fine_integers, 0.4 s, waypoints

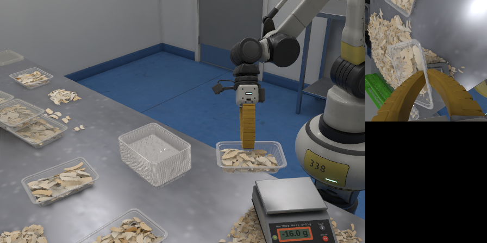R 466 -92 191, 40 36 -84, -62 -57 -54, 0. Camera 1180 393 762, -61 -62 -49, -70 71 -4
46553,-9236,19101,-23821,10478,-3122,0

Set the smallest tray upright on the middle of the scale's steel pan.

42124,-1300,16093,-24112,9355,-2701,33
